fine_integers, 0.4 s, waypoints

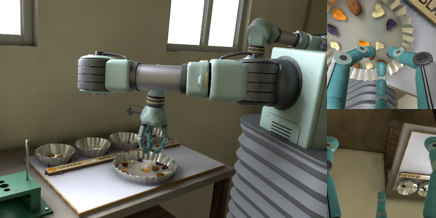R 448 -64 259, 0 0 -100, 0 100 0, 142, tips 0 -82 147, 71 41 147, -71 41 147. L 396 327 79, 1 1 -100, 99 -12 1, 25, tips 0 21 147, 17 -10 147, -18 -10 146. Base. Camera -560 646 468, 91 -33 -24, -32 -94 9
44788,-6433,25857,-36,-31386,-28,14210,0,-8182,14668,7069,4080,14675,-7070,4079,14674,39572,32707,7887,23442,20849,250,2462,0,2051,14695,1748,-984,14681,-1757,-1028,14640,0,0,0

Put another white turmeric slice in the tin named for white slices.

44784,-6434,25858,-34,-31377,-35,14210,0,-8180,14669,7067,4079,14675,-7068,4078,14675,38921,32556,2702,23246,21147,18,2499,0,1951,14695,1783,-996,14694,-1781,-1054,14652,3,12,-6
